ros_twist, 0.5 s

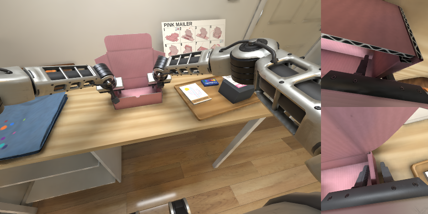R 674 -120 826, 57 1 -82, 2 -100 0, 34. L 665 104 826, 57 1 -82, -2 100 0, 34. Base. Head -13 46. Camera 118 -18 1230, 68 -15 -72, -22 -98 0

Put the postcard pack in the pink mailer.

right_twist: {linear: {x: -0.077, y: -0.030, z: 0.157}, angular: {x: 0.01, y: 0.11, z: 0.03}}
right_gripper: {position: 0.038}
left_twist: {linear: {x: -0.054, y: 0.018, z: 0.155}, angular: {x: -0.12, y: 0.09, z: 0.16}}
left_gripper: {position: 0.034}
cmd_vel: {linear: {x: 0.000, y: 0.000}, angular: {z: 0.000}}
head: {pan: 0.00, tilt: 0.00}
